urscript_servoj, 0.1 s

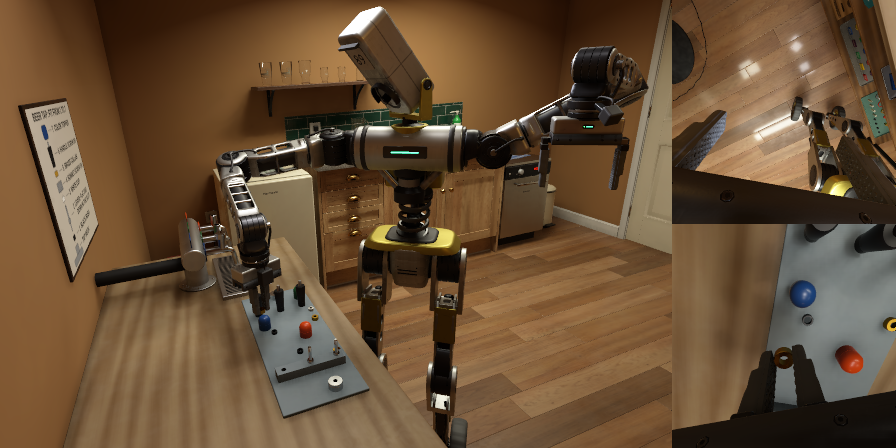R joints 80 58 -100 99 -99 73 -22, 437 -294 106, 1 0 -100, -91 42 -1, 18. L joints 1 118 19 108 124 -98 26, 330 374 423, 0 0 -100, 0 -100 0, 110. Torso joints 480. Base. Camera 1220 206 641, -88 -33 -34, -33 94 -5
servoj([1.4022, 1.0167, -1.7448, 1.7332, -1.7239, 1.2711, -0.3841]) # right
rq_move(214) # right
servoj([0.0120, 2.0657, 0.3361, 1.8919, 2.1555, -1.7072, 0.4459]) # left
rq_move(0) # left
set_torso([0.480])
set_base([0.000, 0.000, 0.0000])

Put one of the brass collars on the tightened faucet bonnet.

servoj([1.4538, 1.2198, -1.7255, 1.8717, -1.6892, 1.3313, -0.5972]) # right
rq_move(254) # right
servoj([0.0131, 2.0655, 0.3360, 1.8928, 2.1549, -1.7074, 0.4464]) # left
set_base([0.000, 0.000, 0.0003])
